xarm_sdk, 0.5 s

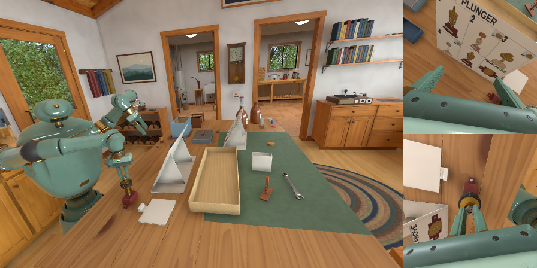R 594 22 154, -1 0 -100, -74 -68 1, 16. L 528 263 318, 35 31 -88, 66 -75 0, 110. Base. Camera 1321 -392 630, -48 80 -36, 87 49 -8
right.set_servo_cartesian([594.3, 22.1, 154.2, 179.6, 0.2, -47.5])
right.set_gripper_position(126)
left.set_servo_cartesian([528.2, 262.9, 317.9, -179.7, -28.1, 41.4])
left.set_gripper_position(850)
base.move(0.0, 0.0, 0.0)

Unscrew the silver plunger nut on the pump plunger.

right.set_servo_cartesian([593.6, 22.0, 154.5, 180.1, 0.2, -29.6])
right.set_gripper_position(0)
left.set_servo_cartesian([527.9, 262.7, 318.2, -179.8, -28.1, 41.4])
